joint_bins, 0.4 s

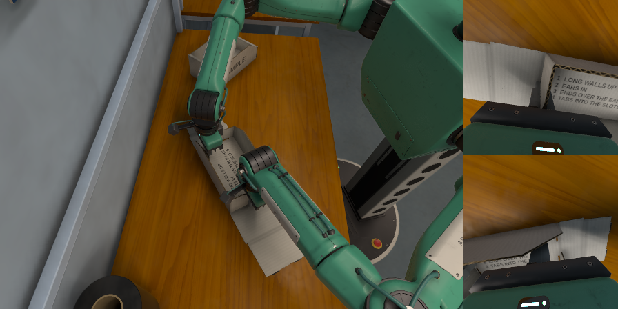R joints 92 26 -105 91 -88 75 -129, 614 -96 32, 0 0 -100, 22 -98 0, 0. L joints 86 30 -101 106 83 -79 90, 529 88 15, 1 0 -100, 23 -97 0, 3. Torso joints 566. Base. Camera 684 395 789, -15 -52 -84, -97 24 3

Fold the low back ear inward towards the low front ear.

127 124 129 121 129 129 126 0 128 128 128 128 128 128 128 9 128 128 128 128
